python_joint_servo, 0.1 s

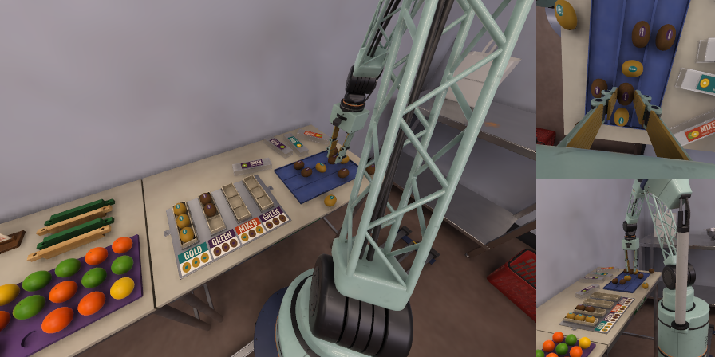R joints 45 27 118 0 34 45, 482 -455 944, 0 0 -100, 100 -1 0, 41. Torso joints 63. Base. Head -30 46. Camera 50 169 1493, 60 -35 -72, -50 -87 0
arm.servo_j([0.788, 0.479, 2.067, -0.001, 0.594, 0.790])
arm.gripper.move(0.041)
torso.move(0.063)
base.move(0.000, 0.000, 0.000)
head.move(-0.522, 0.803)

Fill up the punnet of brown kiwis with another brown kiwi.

arm.servo_j([0.749, 0.420, 2.101, -0.001, 0.621, 0.742])
arm.gripper.move(0.039)
